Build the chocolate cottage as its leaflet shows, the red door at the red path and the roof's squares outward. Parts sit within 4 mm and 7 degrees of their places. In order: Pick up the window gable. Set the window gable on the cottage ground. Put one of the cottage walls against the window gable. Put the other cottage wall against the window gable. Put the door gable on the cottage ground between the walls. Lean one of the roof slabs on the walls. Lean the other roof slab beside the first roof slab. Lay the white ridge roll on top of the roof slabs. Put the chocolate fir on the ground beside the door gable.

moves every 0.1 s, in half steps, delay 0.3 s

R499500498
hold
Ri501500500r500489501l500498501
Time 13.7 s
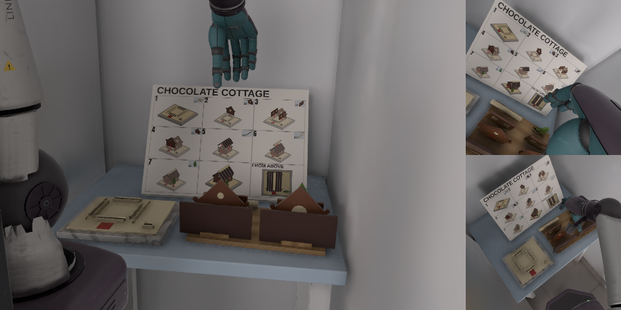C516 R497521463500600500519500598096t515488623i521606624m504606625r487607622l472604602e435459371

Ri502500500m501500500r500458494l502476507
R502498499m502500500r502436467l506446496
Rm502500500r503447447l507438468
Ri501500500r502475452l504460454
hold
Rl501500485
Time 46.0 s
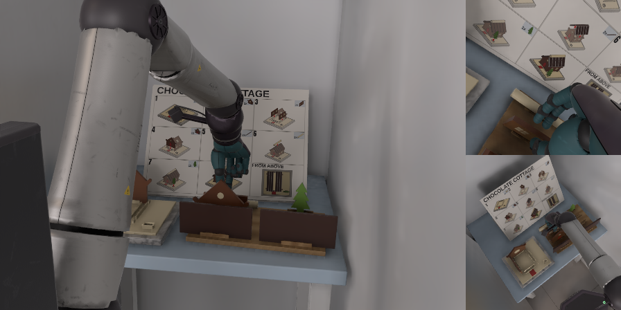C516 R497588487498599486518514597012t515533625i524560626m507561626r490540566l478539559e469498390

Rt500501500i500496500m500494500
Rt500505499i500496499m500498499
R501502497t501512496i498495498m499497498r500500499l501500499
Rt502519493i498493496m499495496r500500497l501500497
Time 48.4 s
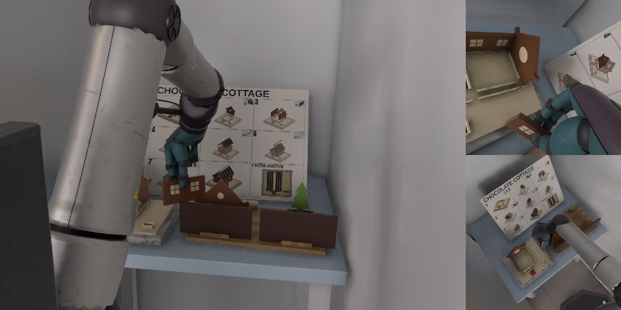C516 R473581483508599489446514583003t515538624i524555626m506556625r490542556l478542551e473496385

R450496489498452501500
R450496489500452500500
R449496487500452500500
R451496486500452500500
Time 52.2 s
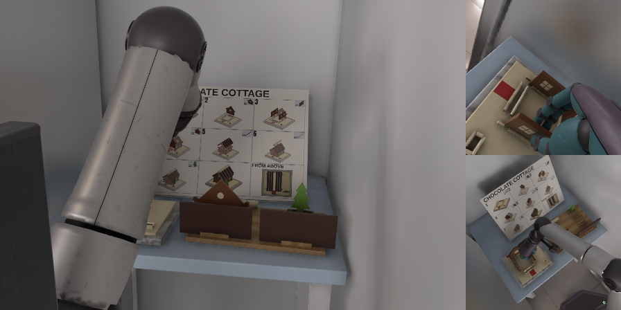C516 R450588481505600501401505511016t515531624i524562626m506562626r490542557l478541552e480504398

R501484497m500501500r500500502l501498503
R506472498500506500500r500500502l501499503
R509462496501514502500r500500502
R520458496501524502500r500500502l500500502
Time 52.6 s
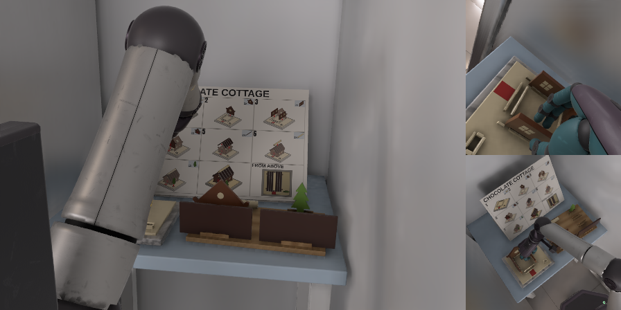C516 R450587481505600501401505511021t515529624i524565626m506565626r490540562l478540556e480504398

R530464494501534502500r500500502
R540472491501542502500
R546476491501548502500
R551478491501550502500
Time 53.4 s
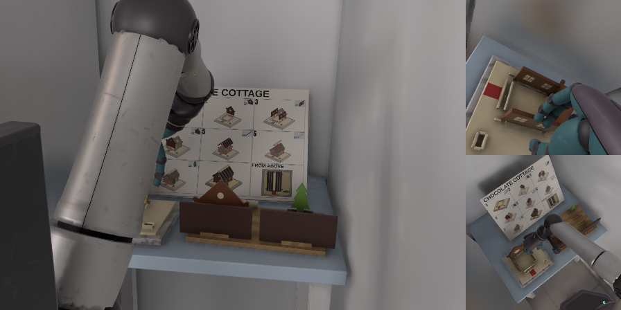C516 R458578480504600500409504542022t515528624i524565626m506566626r490540566l479539560e478498388

R552478490501550502500
R552480490501550502500
R552480490501550502500
R552478490503550501500
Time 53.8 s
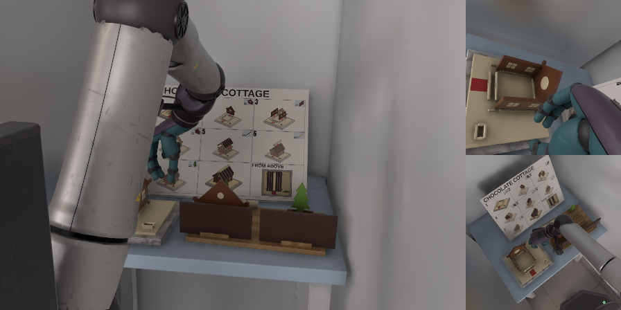C516 R467575479504600500425503566022t515528624i524565626m506566626r490540566l479539560e475495380

R552478490503550501500
R552478490503550501500
R552478489500550500500
R552478490500550500500
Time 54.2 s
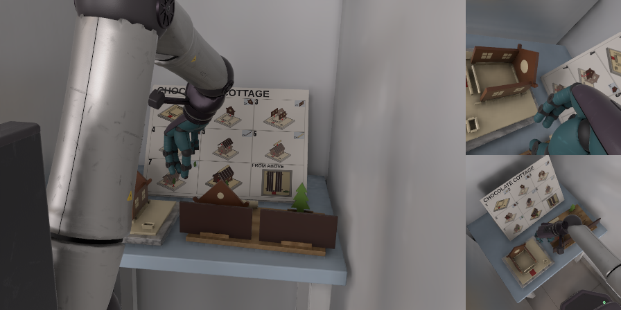C516 R476571477502600499450501587022t515528624i524565626m506566626r490540566l479539560e471492373

R552478490500550500500
R552484489501550502500
R550488489503550501500
R544498492503548501500
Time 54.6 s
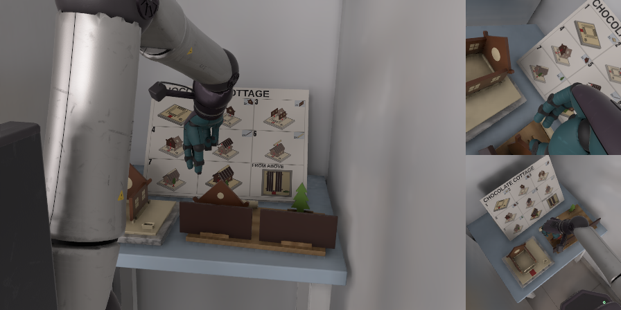C516 R484568476501600499473501596022t515528624i524565626m506566626r490540566l479539560e469491370

R540508491502544499500
R530516494500534500500
R519518494500524500500
R511516495
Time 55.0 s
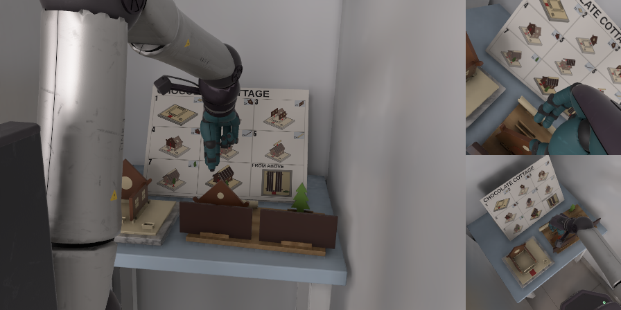C516 R492566475500600500502500600022t515528624i524565626m506566626r490540566l479539560e466490367

R506510498
hold
hold
hold
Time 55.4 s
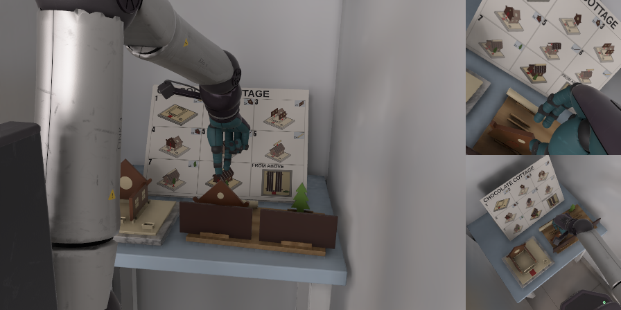C516 R496569474500600500518500598022t515528624i524565626m506566626r490540566l479539560e465490368

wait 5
R498508496
R498518496
R499536498
R499548498
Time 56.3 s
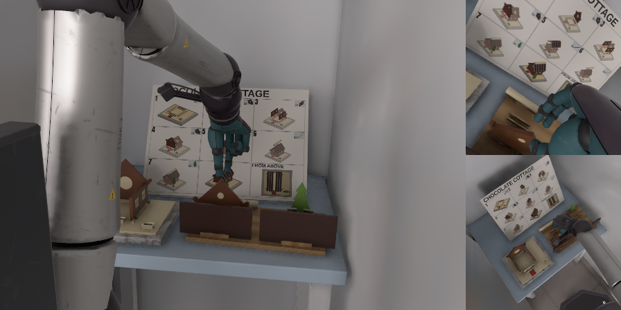C516 R496570474500600500519500598022t515528624i524565626m506566626r490540566l479539560e465490368

R501560497
R501560497t500505500i500493500m500494500
R501550497
R499536498t500505500i500493500m500494500
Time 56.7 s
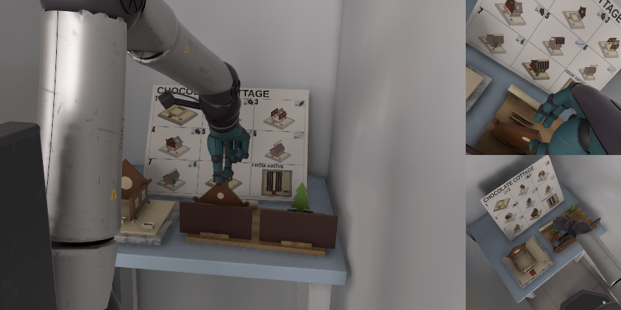C516 R496575474500600500518500598022t515528624i524565626m506566626r490540566l479539560e466490369

R499520498t500505500i500493500m500494500
Rt500505500i500493500m500494500
Rt500505500i500493499m500494500
Rt500500499i499497499m500494500
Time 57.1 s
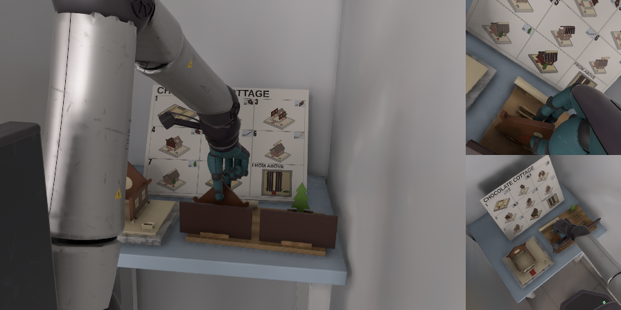C516 R496584474500600500519500598011t515533625i524558626m506559626r490540566l479539560e468491373

Rt501507498i499495498m500498498l500500499
Rt501514495i498493497m499496497r500500498l500500497
R501496497t502520493i498491497m499495496r500500497l501500497
R501488497t502518494
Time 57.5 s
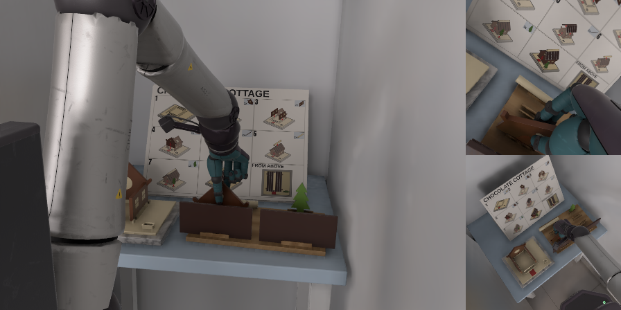C516 R496585474500600500519500598005t515533625i524554626m507553626r490540566l479539560e468491373

R497470497r500500497l501501497
R490446498503500501500i497490496r500500497
R474424496501498502500
R454410494m500493496r500500497l500500498
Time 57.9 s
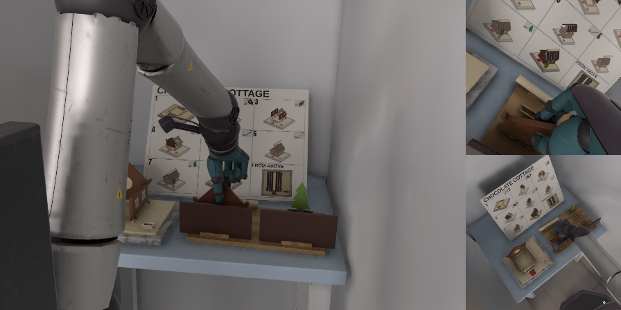C516 R496584474500600500519500598003t515536624i525553626m506554625r491540563l479539557e468491373

R430408493502496504500
R411412491502496504500
R397418488500496504500r499501498l500501498
R390420488500496504500
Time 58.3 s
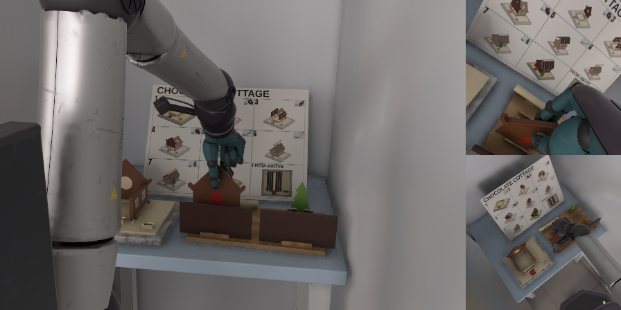C516 R492574474499600500518500598003t514536624i524553626m506555625r491540560l479540554e465490368

R388422487500496504500
R388422487502496504500r500501499l500501499
R388424487500496504500
R388424487500496504500
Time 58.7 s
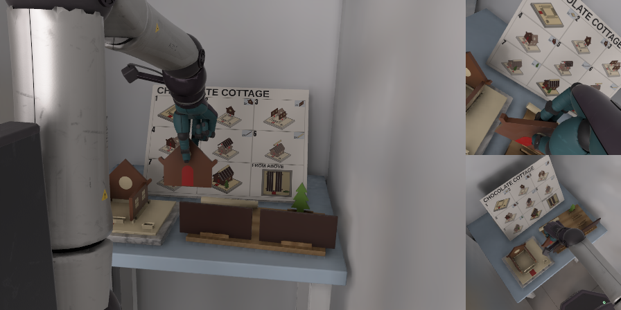C516 R476560473498600501516500599003t514536624i524553626m507555625r490541558l479541552e461489360

R390428488500496504500r500501499
R395434489502496504500
R408462489
R429504492
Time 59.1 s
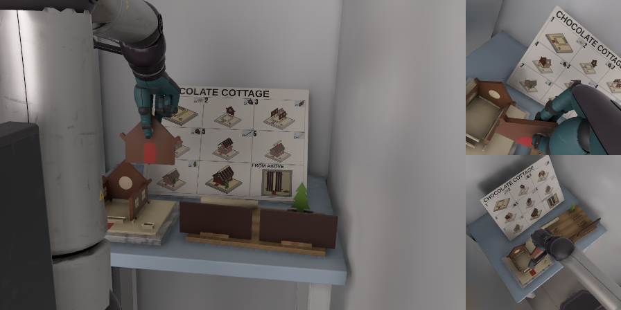C516 R458548471495600501514500599003t514536624i524553626m507555625r490541557l478542551e459488355

R456554493499498503500
R477594497
R490620498
R497630497
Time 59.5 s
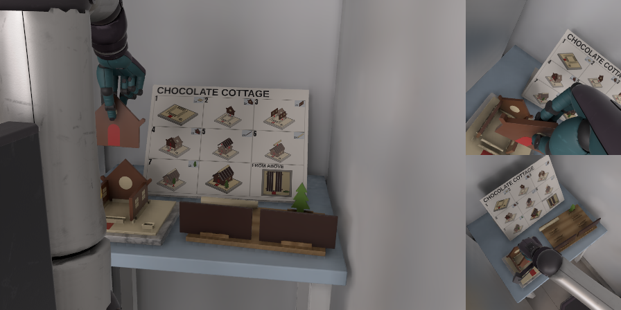C516 R441542470494600502512499599003t514536624i524553626m507555625r490542556l478542551e459488354

R498628496
R498618496
R498596496
R498566496
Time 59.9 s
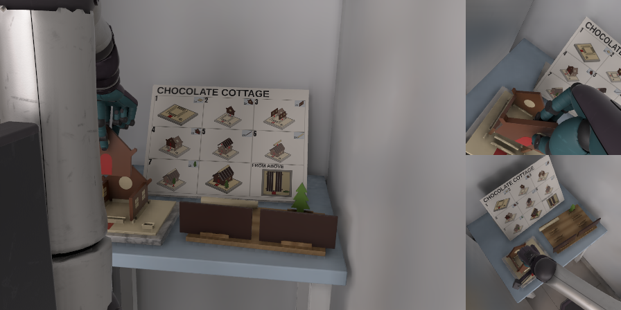C516 R438561470493600501511500599003t514536624i524553626m507555625r490542556l478542551e459489358

R501538497
hold
hold
hold
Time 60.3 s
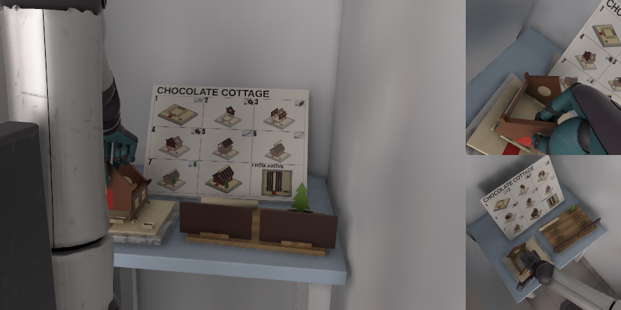C516 R438576469493600501511500599003t514536624i524553626m507555625r490542556l478542551e459489362

R501498497
Rt504516495r500501500
hold
R502498499503504501500
R503500501503506501500
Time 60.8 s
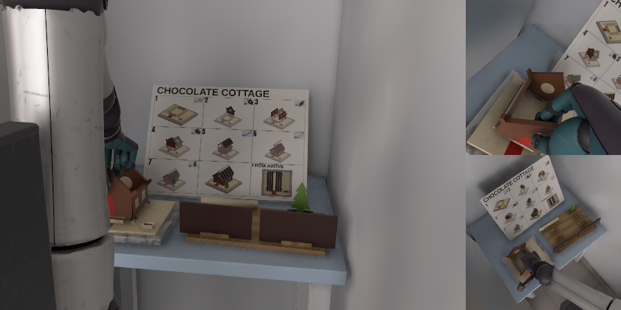C516 R438578469493600501511500599003t514536624i524553626m507555625r490542556l478542551e459489363

R502502504503508501500
R502502506502510504500
R502502506502512504500
R504502505502510504500
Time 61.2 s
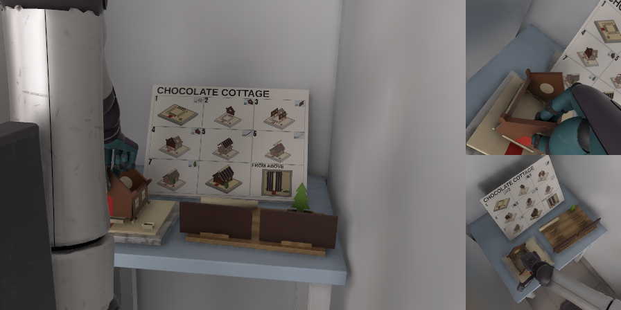C516 R438578470493600502513499599003t515536624i524553626m507555625r490543556l478542551e459489363

R503506501
R502512499
R501512497502502499500
R502510499
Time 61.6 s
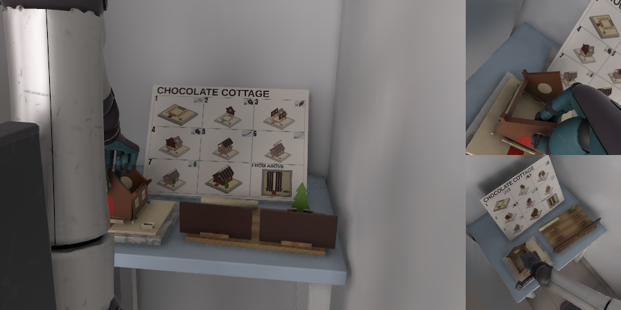C516 R438579471491600503519499598003t515536624i524553626m507555625r490543556l478542551e459489364

R504504498
R506502498499500498500
R503504497498500494500
R497504497498500490500
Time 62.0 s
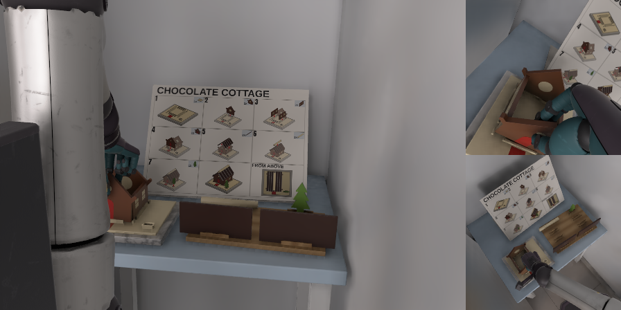C516 R438581471491600504520498598003t515536624i524553626m507555625r490543556l478542551e458489365

R493506499500500489500
R493504499501500491500
R497502499
hold
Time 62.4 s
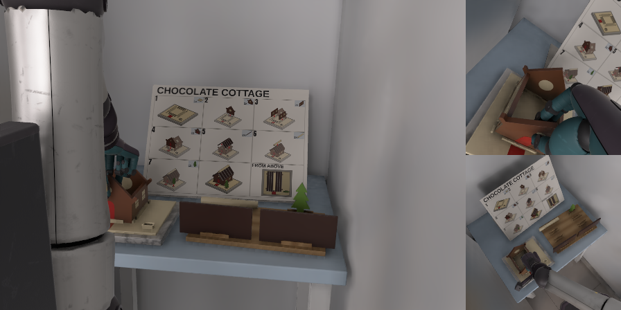C516 R438582471495600503520498598003t515536624i524553626m507555625r490543556l478542551e458489366

hold
hold
Rt502509498i499496499m499497499
R499498498t501500500i500499500m500499500
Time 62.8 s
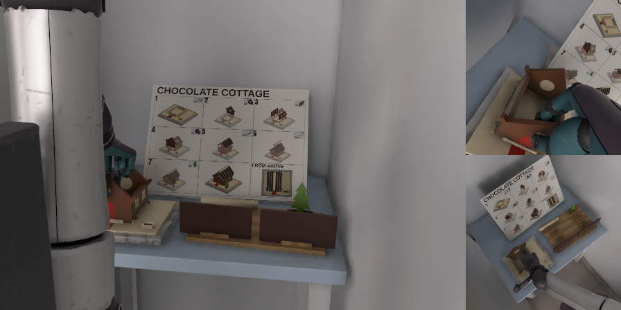C516 R437582471498600503520497598003t515536624i524553626m507555625r490543556l478542551e458490367

Rt500498500i500502500m500502500
Rt500496499i500506500m501504499
Rt500491500i500513500m500510500r500499502l500499501
Ri499513499r500498504l500500503
Rt500496500i499507499r500499503l500498505
Rr500499507l500499503
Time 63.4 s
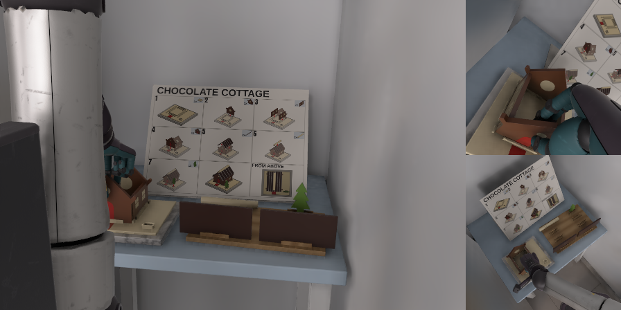C516 R437582471498600503520497598009t515533624i524557626m507558625r490543556l478542551e457490367

Rt500502500i500499500l501498504
hold
R504498498r500500502l501499503
hold
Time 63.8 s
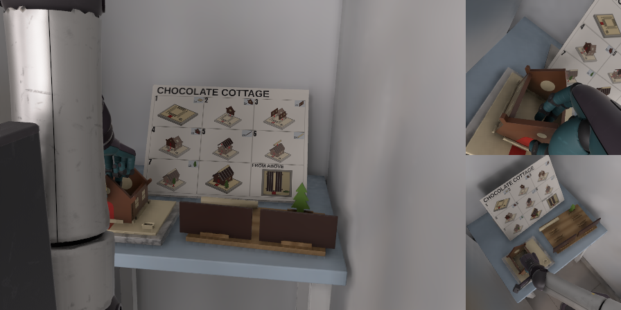C516 R437582471498600503520497598023t515527624i523566625m507565626r490541563l478540556e457490367

Rr500500501l500500502
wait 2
R501488497
R501476497
R503452497
